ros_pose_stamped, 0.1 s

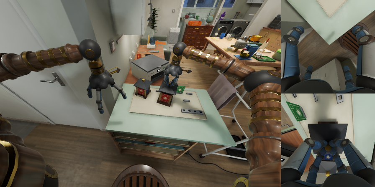R 758 -215 223, -1 0 -100, -41 91 1, 16, tips 0 -18 177, 18 0 178, 0 18 178, -18 0 178. L 515 232 297, 0 0 -100, 0 -100 0, 195, tips 0 110 179, 110 0 179, 0 -110 179, -110 0 179. Base. Camera 119 4 727, 71 3 -71, 5 -100 0
right_pose: {position: {x: 0.7579, y: -0.2150, z: 0.2226}, orientation: {x: 0.208, y: -0.978, z: -0.003, w: 0.003}}
right_gripper: {position: 0.0163}
right_thumb: {thumb_x: 0.0000, thumb_y: -0.0176, thumb_z: 0.1772}
right_index: {index_x: 0.0176, index_y: -0.0001, index_z: 0.1780}
right_middle: {middle_x: 0.0000, middle_y: 0.0183, middle_z: 0.1784}
right_ring: {ring_x: -0.0183, ring_y: -0.0001, ring_z: 0.1778}
left_pose: {position: {x: 0.5149, y: 0.2321, z: 0.2966}, orientation: {x: -1.000, y: 0.000, z: 0.001, w: 0.000}}
left_gripper: {position: 0.1954}
left_thumb: {thumb_x: 0.0000, thumb_y: 0.1097, thumb_z: 0.1788}
left_index: {index_x: 0.1098, index_y: 0.0000, index_z: 0.1788}
left_middle: {middle_x: 0.0000, middle_y: -0.1097, middle_z: 0.1789}
left_ring: {ring_x: -0.1098, ring_y: 0.0000, ring_z: 0.1788}
base: {forward: 0.0000, left: 0.0000, turn_left: 0.000}

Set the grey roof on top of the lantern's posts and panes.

right_pose: {position: {x: 0.7584, y: -0.2148, z: 0.2126}, orientation: {x: 0.207, y: -0.978, z: -0.001, w: -0.001}}
right_gripper: {position: 0.0019}
right_thumb: {thumb_x: 0.0000, thumb_y: 0.0065, thumb_z: 0.1612}
right_index: {index_x: -0.0204, index_y: 0.0003, index_z: 0.1493}
right_middle: {middle_x: 0.0001, middle_y: -0.0206, middle_z: 0.1494}
right_ring: {ring_x: 0.0197, ring_y: 0.0004, ring_z: 0.1504}
left_pose: {position: {x: 0.5149, y: 0.2321, z: 0.2965}, orientation: {x: -1.000, y: 0.000, z: 0.000, w: 0.000}}
base: {forward: -0.0001, left: 0.0000, turn_left: 0.000}
